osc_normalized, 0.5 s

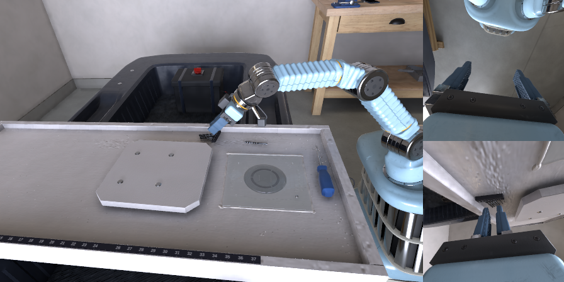R 206 -873 822, -7 -66 -74, 99 -10 0, 16. L 311 -32 961, 0 0 -100, 0 100 0, 94. Camera 925 -758 1298, -80 -14 -59, -13 99 -7

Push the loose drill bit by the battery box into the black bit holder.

[-0.008, 0.001, -0.029, 0.000, 0.000, 0.000, 0.65, 0.000, 0.000, 0.000, 0.000, 0.000, 0.000, -1.00]
